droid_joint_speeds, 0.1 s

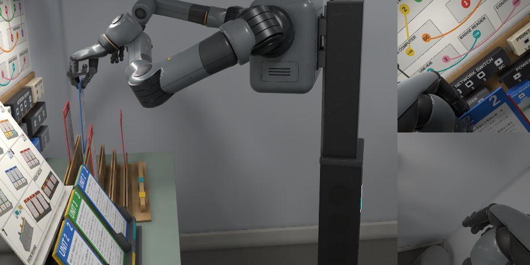R joints 58 61 -34 61 -127 71 -149, 723 -395 357, 0 0 -100, 91 -42 0, 96, tips 17 -13 122, 29 106 123, 6 107 125, -18 107 121. L joints 57 30 -52 98 13 -99 80, 661 70 364, 21 9 -97, -90 -38 -23, 0, tips 16 -40 123, 24 -53 125, 6 -53 124, -13 -41 58. Torso joints 767. Base. Camera -176 1572 689, 29 -92 -28, -96 -29 -4

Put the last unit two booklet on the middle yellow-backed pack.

[0.00, 0.00, 0.00, -0.01, 0.00, 0.00, -0.01, 0.00, 0.000, 0.000, 0.000, 0.000, 0.000, 0.000, 0.000, 0.000, 0.000, 0.000, 0.000, 0.000, -0.02, 0.33, 0.42, 0.56, 0.26, -0.28, -0.39, 1.00, 0.000, 0.000, 0.000, 0.000, 0.000, 0.000, 0.000, 0.000, 0.000, 0.000, 0.000, 0.000, 0.000, 0.000, 0.000, 0.00]
